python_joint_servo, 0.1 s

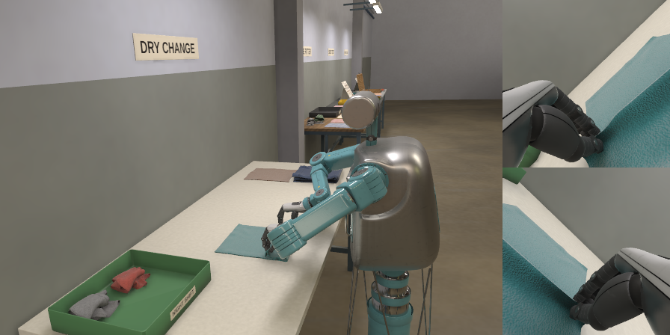R joints 81 29 -113 130 -3 -98 109, 458 -83 838, 42 1 -91, 91 2 42, 1, tips 16 35 125, 20 51 126, 6 51 126. L joints 72 42 -105 135 -9 -95 101, 452 136 837, 41 1 -91, -91 -2 -41, 1, tips 16 -34 125, 21 -50 125, 9 -51 127. Torso joints 249. Base. Camera -5 1443 1539, 35 -90 -26, -93 -35 -5
right.servo_j([1.419, 0.510, -1.972, 2.262, -0.047, -1.711, 1.900])
right.gripper.move(0.001)
right.move_thumb(0.016, 0.035, 0.125)
right.move_index(0.020, 0.051, 0.126)
right.move_middle(0.006, 0.051, 0.126)
left.servo_j([1.260, 0.730, -1.837, 2.352, -0.163, -1.656, 1.766])
left.gripper.move(0.001)
left.move_thumb(0.016, -0.034, 0.125)
left.move_index(0.021, -0.050, 0.125)
left.move_middle(0.009, -0.051, 0.127)
torso.move(0.249)
base.move(0.000, 0.000, 0.000)

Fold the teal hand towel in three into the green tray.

right.servo_j([1.383, 0.488, -2.041, 2.240, -0.221, -1.770, 1.934])
right.gripper.move(0.000)
right.move_thumb(0.019, 0.065, 0.111)
right.move_index(0.019, 0.033, 0.116)
right.move_middle(0.005, 0.040, 0.120)
left.servo_j([1.226, 0.711, -1.907, 2.324, -0.352, -1.693, 1.807])
left.gripper.move(0.000)
left.move_thumb(0.018, -0.067, 0.111)
left.move_index(0.019, -0.030, 0.115)
left.move_middle(0.005, -0.040, 0.120)
